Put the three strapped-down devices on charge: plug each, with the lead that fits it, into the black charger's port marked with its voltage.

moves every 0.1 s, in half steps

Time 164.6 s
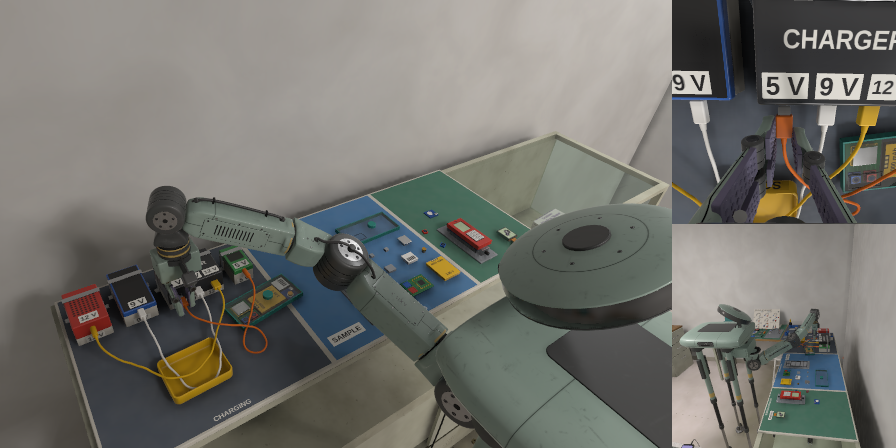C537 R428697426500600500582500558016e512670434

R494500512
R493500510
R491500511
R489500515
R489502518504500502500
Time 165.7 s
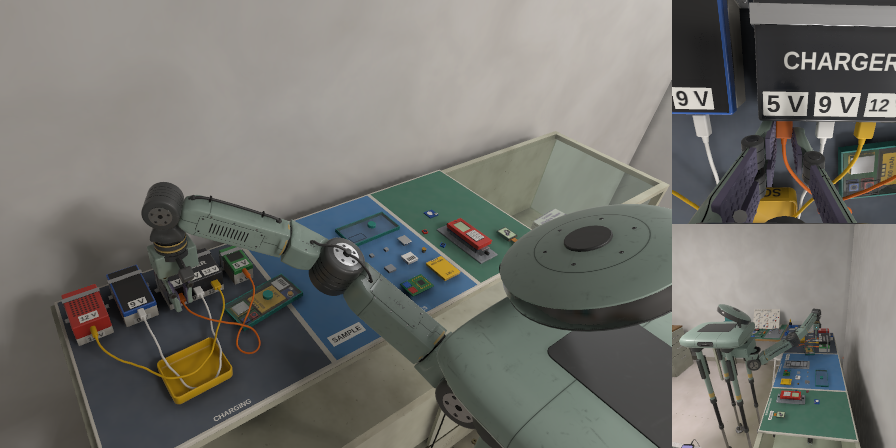C537 R426697429500600500581500558016e509671431

R501500502501502502500
R503500500
R503500500
hold
hold
R503500500499500498510
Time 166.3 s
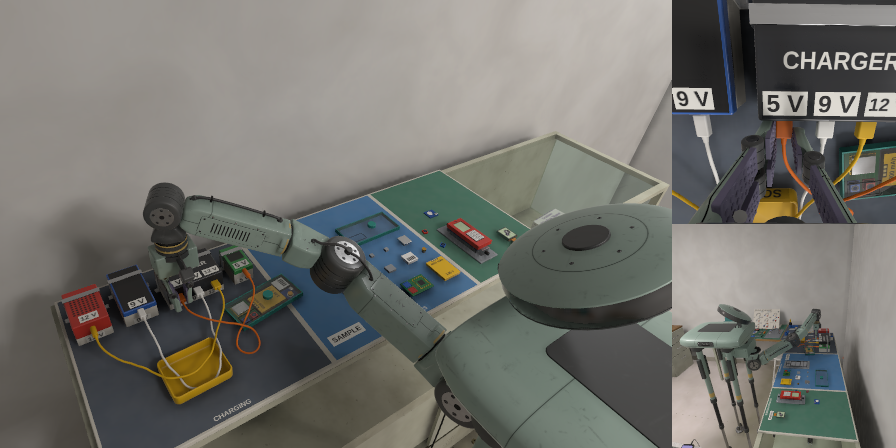C537 R426697429499600501582500558016e510670432

hold
hold
hold
hold
hold
R502488499
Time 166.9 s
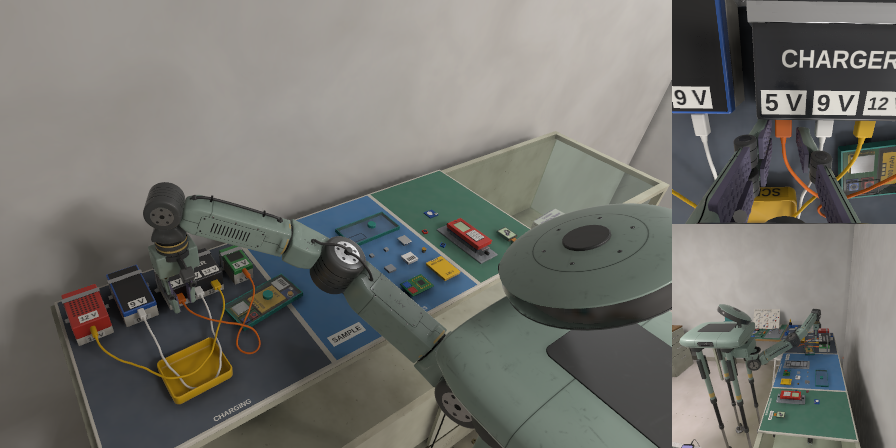C537 R427697429500600500582500558026e510671432

R502466496
R506442488501500509512
R516428474503500525500e549460536
R523426464507500540525
R528428457509500550500
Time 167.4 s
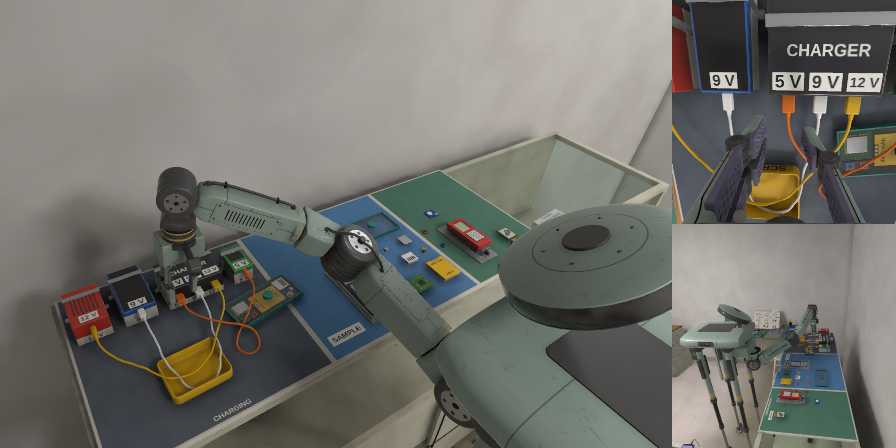C537 R429683425485599503581510558042e518663437

R529434452510500555526e582492576
R530436453508500556500e565512566
R527438456508500551517e550520552
R523448464506500543500e529522536
R516464474504498529507e514520522
